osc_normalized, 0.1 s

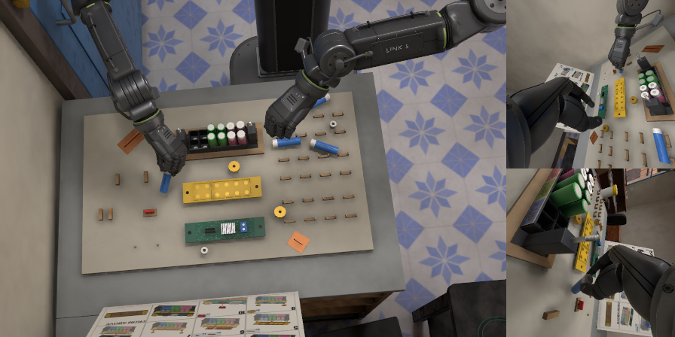R 503 -327 69, 48 -27 -84, 49 87 0, 5, tips 13 26 104, 13 51 105, 5 37 57, -8 34 51, -18 33 46. L 482 -80 201, 19 -11 -98, -52 83 -20, 11, tips 13 -23 105, 13 -56 106, 5 -37 62, -8 -34 55, -18 -33 50. Base. Camera 960 -101 1364, -32 -3 -95, 7 100 -6

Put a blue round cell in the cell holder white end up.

[-0.022, 0.027, 0.055, 0.052, 0.081, -0.069, 1.00, 0.000, 0.000, 0.000, 0.000, 0.000, 0.000, 0.000, 0.001, -0.009, 0.000, 0.000, 0.000, 0.000, 0.000, 0.000, 0.000, 0.000, 0.000, 0.000, 0.000, 0.000, 0.72, 0.000, 0.000, 0.000, 0.000, 0.000, 0.000, 0.000, 0.000, 0.000, 0.000, 0.000, 0.000, 0.000, 0.000, 0.000, 0.000, 0.000, 0.000]
